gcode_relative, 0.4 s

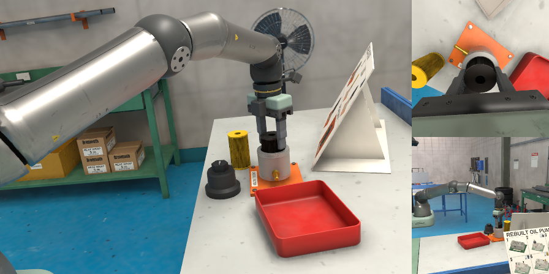R 614 -426 959, 0 0 -100, -77 -64 0, 55. Base. Camera -326 -389 1315, 94 13 -33, 9 -99 -13

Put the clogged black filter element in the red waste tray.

G91 G1 X-0.1 Y0.0 Z31.3 A-0.2 B-0.1 C0.0 S45.6
